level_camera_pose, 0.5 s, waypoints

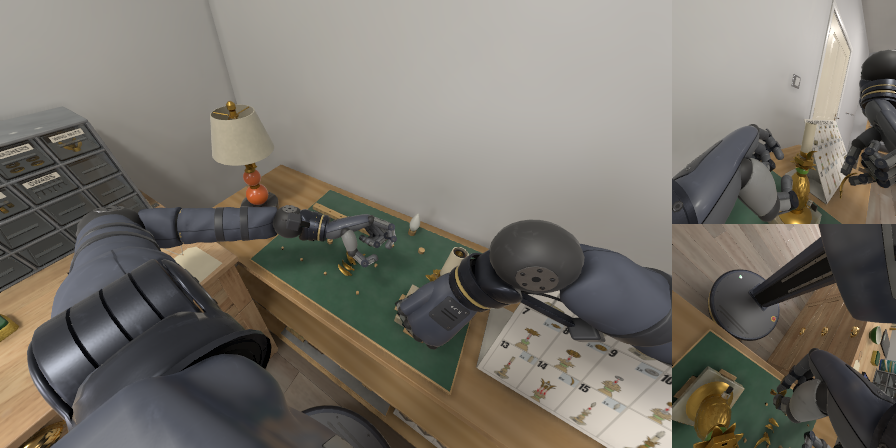R 149 406 185, 2 82 57, -63 45 -63, 0, tips 15 38 124, 16 55 126, 6 44 72, -10 40 64, -22 39 58. L 104 402 305, 67 47 -57, -74 47 -48, 13, tips 17 -27 106, 18 -67 108, 6 -43 74, -10 -40 66, -21 -39 59. Base. Camera 612, 0 71 70, 100 0 0
R537601296502582557437545437000t500500500i500500500m500500500r500500500l500500500 L526600326567547443426547452013t500500500i500500500m500500500r500500500l500500500 B500500500

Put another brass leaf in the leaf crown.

R547596297499580560481559422000t500502499i500498499 Lr500500499l501500499
